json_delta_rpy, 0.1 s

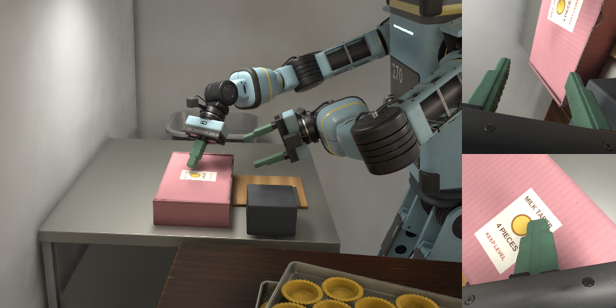R 619 77 85, 31 59 -75, 88 -47 0, 0. L 464 160 157, 91 1 -41, -41 0 -91, 60. Base. Camera 494 1331 580, 2 -94 -35, -100 -3 3

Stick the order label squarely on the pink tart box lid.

{"right": {"position": {"x": -6.5, "y": 0.4, "z": -1.1}}}
